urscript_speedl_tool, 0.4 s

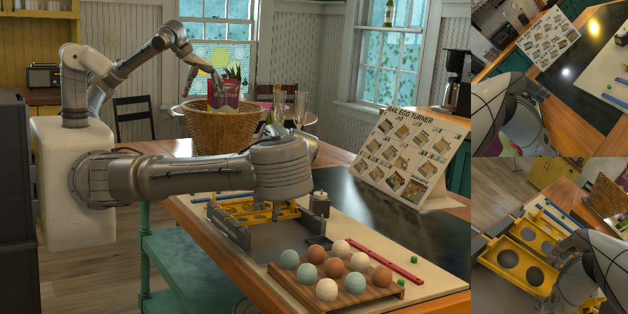R 107 501 1270, 0 100 0, -45 0 89, 53, tips 13 15 134, 26 85 135, 7 85 136, -11 46 60. L -102 265 1752, 0 100 0, -99 0 -12, 104, tips 9 10 133, 25 -112 135, 6 -113 135, -11 -113 131. Base. Camera 561, 1 27 96, 100 -4 0

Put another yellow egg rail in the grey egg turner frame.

speedl(in_tool([0.000, 0.000, 0.000, 0.00, 0.00, 0.00]), a=5) # right
rq_move(107) # right
set_thumb([-0.002, -0.013, 0.000]) # right
set_index([0.000, 0.012, 0.000]) # right
set_middle([0.000, 0.013, 0.000]) # right
set_ring([0.000, 0.000, 0.004]) # right
speedl(in_tool([0.000, 0.000, 0.000, 0.00, 0.00, 0.00]), a=5) # left
rq_move(0) # left
set_thumb([0.000, 0.000, 0.000]) # left
set_index([0.000, 0.000, 0.000]) # left
set_middle([0.000, 0.000, 0.000]) # left
set_ring([0.000, 0.000, 0.000]) # left
set_base([0.000, 0.000, 0.000])
